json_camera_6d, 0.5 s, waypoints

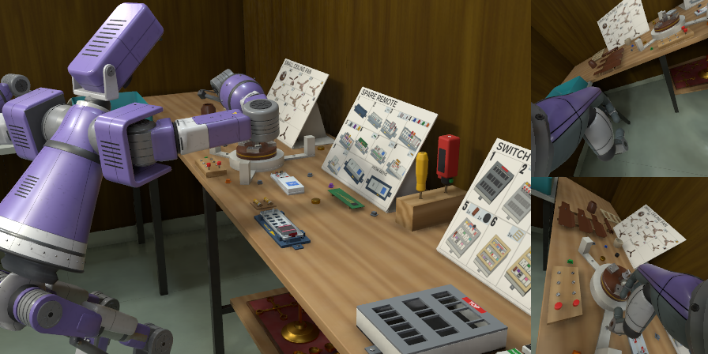R -91 -128 2050, 3 94 33, 35 -32 88, 11, tips 18 28 106, 18 65 108, 6 44 74, -10 40 66. L -698 -129 2120, 3 94 33, -66 27 -71, 5, tips 17 -32 107, 18 -61 108, 7 -44 74, -10 -40 66. Base. Camera 696, -3 -94 -34
{"right": {"position": [-0.091, -0.128, 2.050], "rotation": [-0.935, -0.095, 0.343, 0.355, -0.322, 0.878], "gripper": 0.011, "thumb": [0.018, 0.028, 0.106], "index": [0.018, 0.065, 0.108], "middle": [0.006, 0.044, 0.074], "ring": [-0.010, 0.040, 0.066]}, "left": {"position": [-0.698, -0.129, 2.120], "rotation": [0.753, 0.195, -0.628, -0.657, 0.266, -0.705], "gripper": 0.005, "thumb": [0.017, -0.032, 0.107], "index": [0.018, -0.061, 0.108], "middle": [0.007, -0.044, 0.074], "ring": [-0.010, -0.040, 0.066]}, "base": [0.000, 0.000, 0.000]}

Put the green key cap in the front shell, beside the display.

{"right": {"position": [-0.091, -0.128, 2.049], "rotation": [-0.935, -0.095, 0.343, 0.355, -0.322, 0.878], "gripper": 0.011, "thumb": [0.018, 0.028, 0.106], "index": [0.017, 0.065, 0.108], "middle": [0.006, 0.044, 0.075], "ring": [-0.010, 0.040, 0.066]}, "left": {"position": [-0.699, -0.130, 2.119], "rotation": [0.753, 0.195, -0.628, -0.657, 0.267, -0.705], "gripper": 0.005, "thumb": [0.017, -0.033, 0.107], "index": [0.018, -0.061, 0.108], "middle": [0.006, -0.044, 0.074], "ring": [-0.010, -0.041, 0.065]}, "base": [0.049, 0.075, -0.025]}
